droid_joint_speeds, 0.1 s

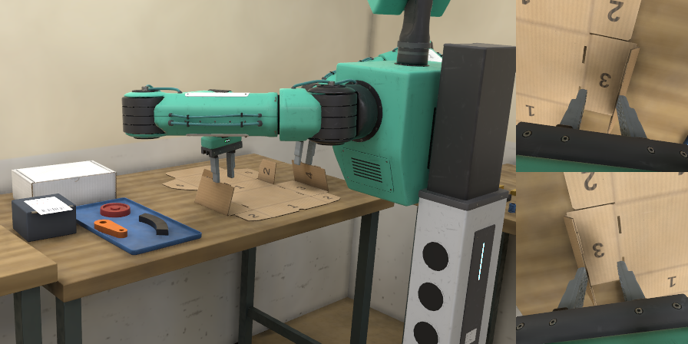R joints 106 41 -117 114 97 -64 68, 521 -159 91, 1 11 -99, -1 99 11, 42. L joints 86 46 -91 114 -92 81 -112, 519 167 91, 0 -11 -99, -1 99 -11, 42. Torso joints 582. Base. Camera -840 1307 571, 71 -66 -25, -67 -74 5

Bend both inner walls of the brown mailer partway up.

[0.06, 0.51, -0.07, 0.03, 0.06, -0.06, -0.50, 0.60, 0.02, 0.50, -0.01, 0.07, 0.09, -0.07, -0.44, 0.60, -0.006, 0.000, 0.000, 0.00]
